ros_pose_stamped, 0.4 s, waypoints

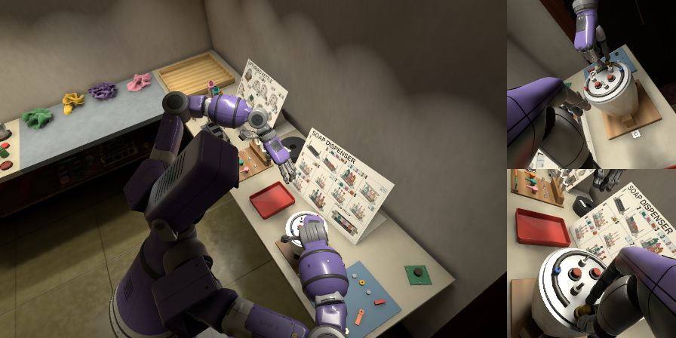R 449 -108 186, 0 0 -100, 64 77 0, 7, tips 15 30 124, 16 61 126, 7 44 64, -10 43 57. L 486 149 264, 0 0 -100, -17 98 0, 96, tips 15 12 123, 21 -106 124, 4 -106 125, -13 -107 122. Base. Camera 111 -538 1151, 25 63 -74, 87 -48 -11
right_pose: {position: {x: 0.4487, y: -0.1084, z: 0.1858}, orientation: {x: -0.342, y: -0.940, z: 0.000, w: 0.000}}
right_gripper: {position: 0.0073}
right_thumb: {thumb_x: 0.0146, thumb_y: 0.0304, thumb_z: 0.1245}
right_index: {index_x: 0.0160, index_y: 0.0611, index_z: 0.1257}
right_middle: {middle_x: 0.0066, middle_y: 0.0444, middle_z: 0.0636}
right_ring: {ring_x: -0.0099, ring_y: 0.0427, ring_z: 0.0568}
left_pose: {position: {x: 0.4863, y: 0.1487, z: 0.2644}, orientation: {x: -0.087, y: 0.996, z: 0.002, w: 0.002}}
left_gripper: {position: 0.0960}
left_thumb: {thumb_x: 0.0150, thumb_y: 0.0121, thumb_z: 0.1231}
left_index: {index_x: 0.0211, index_y: -0.1057, index_z: 0.1242}
left_middle: {middle_x: 0.0040, middle_y: -0.1062, middle_z: 0.1253}
left_ring: {ring_x: -0.0125, ring_y: -0.1069, ring_z: 0.1216}
base: {forward: 0.0000, left: 0.0000, turn_left: 0.000}

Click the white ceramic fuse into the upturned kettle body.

right_pose: {position: {x: 0.4483, y: -0.1093, z: 0.1898}, orientation: {x: -0.342, y: -0.940, z: 0.000, w: 0.000}}
right_gripper: {position: 0.0107}
right_thumb: {thumb_x: 0.0146, thumb_y: 0.0289, thumb_z: 0.1245}
right_index: {index_x: 0.0157, index_y: 0.0647, index_z: 0.1257}
right_middle: {middle_x: 0.0067, middle_y: 0.0445, middle_z: 0.0715}
right_ring: {ring_x: -0.0099, ring_y: 0.0407, ring_z: 0.0643}
left_pose: {position: {x: 0.4834, y: 0.1559, z: 0.2604}, orientation: {x: -0.100, y: 0.995, z: 0.002, w: 0.002}}
left_thumb: {thumb_x: 0.0150, thumb_y: 0.0120, thumb_z: 0.1231}
left_index: {index_x: 0.0211, index_y: -0.1056, index_z: 0.1242}
left_ring: {ring_x: -0.0126, ring_y: -0.1069, ring_z: 0.1215}
base: {forward: -0.0001, left: 0.0001, turn_left: 0.000}
